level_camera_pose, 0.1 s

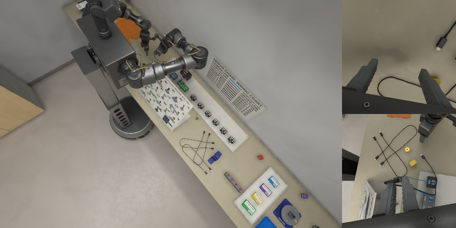R -41 1146 894, -41 88 23, 50 0 87, 12. L -148 1430 1129, 0 100 0, 18 0 -98, 72. Base. Camera 2284, 6 94 32, 100 -6 0
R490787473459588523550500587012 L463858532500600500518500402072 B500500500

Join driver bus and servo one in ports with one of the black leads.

R491786472459588524551500586000 L465857531500600500517500401072 B500500501
